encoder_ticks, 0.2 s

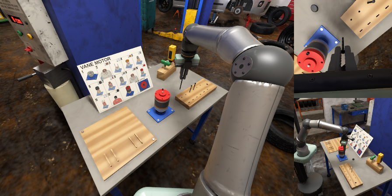R joints 23 32 33 77 -18 76 10, 611 -18 215, 0 0 -100, 1 -100 0, 7. Torso joints 490. Base. Head 2 45. Camera 13 153 646, 70 3 -71, 4 -100 0
2311,2410,2427,2924,1848,2916,2157,7,490,0,0,2048,2073,2562

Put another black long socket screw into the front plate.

2304,2333,2452,2996,1882,2919,2165,0,490,0,0,2048,2071,2562
